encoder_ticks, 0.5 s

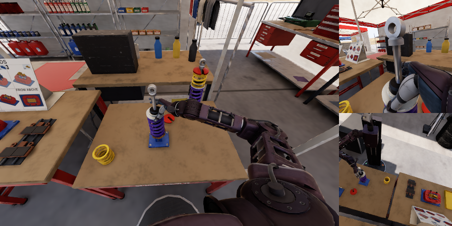R joints 44 54 -53 122 41 -38 83, 499 -56 980, 13 75 -64, 98 -2 18, 81, tips 6 -5 104, 21 112 91, 3 104 103, -14 88 100, -27 96 80. Torso joints 654. Base. Head -17 48. Camera 127 -26 1374, 64 -20 -74, -30 -96 0
2547,2662,1442,3440,2510,1612,2987,81,6,-5,104,21,112,91,3,104,103,-14,88,100,-27,96,80,654,0,0,2048,1853,2589

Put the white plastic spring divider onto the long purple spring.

2540,2660,1442,3437,2503,1616,2987,81,7,-4,104,21,112,91,3,103,103,-14,86,100,-27,96,80,654,0,0,2048,1853,2589
